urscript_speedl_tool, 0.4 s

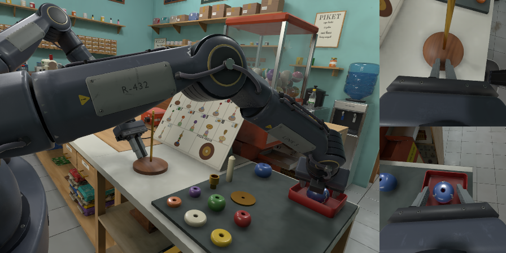R 393 304 590, 42 70 57, 81 0 -59, 69. L -142 321 771, 52 76 -38, -60 0 -80, 13. Base. Camera 355, 2 26 97, 100 -9 0

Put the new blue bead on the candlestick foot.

speedl(in_tool([0.100, -0.085, -0.082, 0.12, 0.00, -0.12]), a=5) # right
rq_move(94) # right
speedl(in_tool([0.000, 0.000, 0.000, 0.00, 0.00, 0.00]), a=5) # left
rq_move(226) # left
set_base([0.000, 0.000, 0.000])
